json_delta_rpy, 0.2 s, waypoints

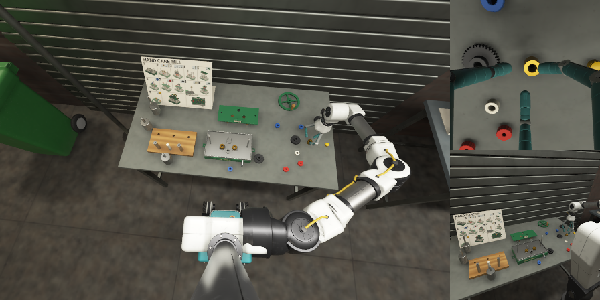R 538 -501 61, -1 0 -100, -59 -81 0, 39, tips 0 -27 200, 22 13 200, -22 13 200. Base. Camera 34 -11 1142, 36 2 -93, 3 -100 -1

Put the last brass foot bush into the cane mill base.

{"arm": {"position": {"x": 1.6, "y": -9.8, "z": -4.4}, "rotation": {"roll": -0.3, "pitch": -0.3, "yaw": 0.0}, "grip": 0.22, "thumb": {"thumb_x": 0.0, "thumb_y": -0.1, "thumb_z": 0.0}, "index": {"index_x": 0.6, "index_y": -0.1, "index_z": 0.2}, "middle": {"middle_x": 0.5, "middle_y": 0.0, "middle_z": 0.0}}}
